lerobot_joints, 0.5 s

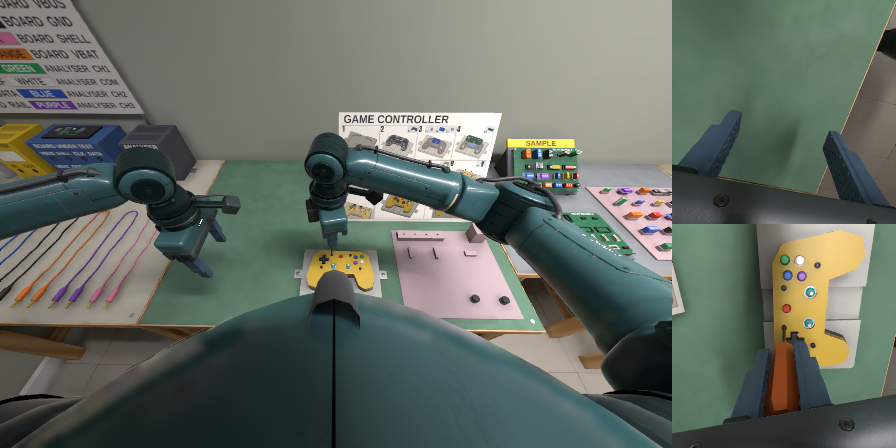R joints 67 12 -75 98 68 -102 160, 402 8 117, 0 -1 -100, -98 -18 0, 19. L joints 74 67 -84 128 80 -87 -31, 349 256 128, 0 0 -100, -100 2 0, 74. Torso joints 418. Base. Head 0 52. Camera 105 -1 535, 62 0 -78, -1 -100 0
{"right_j1.pos": 66.5, "right_j2.pos": 12.5, "right_j3.pos": -75.4, "right_j4.pos": 98.1, "right_j5.pos": 67.9, "right_j6.pos": -102.3, "right_j7.pos": 159.8, "right_grip.pos": 18, "left_j1.pos": 74.2, "left_j2.pos": 67.2, "left_j3.pos": -83.6, "left_j4.pos": 127.8, "left_j5.pos": 80.0, "left_j6.pos": -87.2, "left_j7.pos": -30.5, "left_grip.pos": 68, "t1.pos": 417.9, "forward.pos": 0.0, "left.pos": 0.0, "turn_left.pos": 0.0, "pan.pos": -0.3, "tilt.pos": 51.6}

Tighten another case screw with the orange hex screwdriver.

{"right_j1.pos": 67.4, "right_j2.pos": 12.6, "right_j3.pos": -75.6, "right_j4.pos": 98.5, "right_j5.pos": 68.6, "right_j6.pos": -102.3, "right_j7.pos": 153.8, "right_grip.pos": 0, "left_j1.pos": 74.2, "left_j2.pos": 67.2, "left_j3.pos": -83.6, "left_j4.pos": 127.8, "left_j5.pos": 80.0, "left_j6.pos": -87.2, "left_j7.pos": -30.5, "left_grip.pos": 68, "t1.pos": 417.8, "forward.pos": 0.1, "left.pos": 0.0, "turn_left.pos": 0.0, "pan.pos": -0.4, "tilt.pos": 51.6}
